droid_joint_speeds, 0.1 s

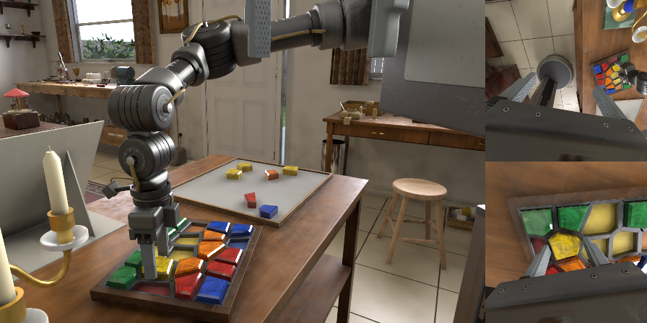R joints 81 15 -110 74 -66 -2 -15, 564 -159 43, 0 0 -100, -26 -97 0, 64. L joints 148 19 -124 125 -49 38 -137, 401 149 418, 0 0 -100, 49 -87 0, 110. Torso joints 784. Base. Camera 506 419 406, -17 -94 -29, -98 18 0

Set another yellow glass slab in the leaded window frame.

[0.14, 0.05, 0.07, 0.15, -0.14, 0.05, 0.08, 0.42, 0.00, 0.00, 0.00, 0.00, 0.00, 0.00, 0.00, 0.00, 0.000, 0.000, 0.000, 0.00]
